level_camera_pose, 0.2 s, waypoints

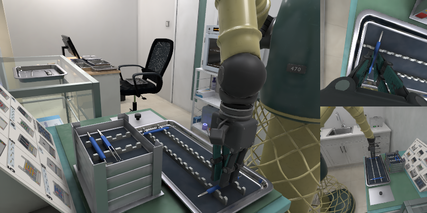R 159 318 416, 0 100 0, -53 0 85, 12. Camera 375, 1 35 94, 100 -3 0
R540579354500600500447500585012

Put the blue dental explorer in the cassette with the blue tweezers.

R540583354500600499448501585012
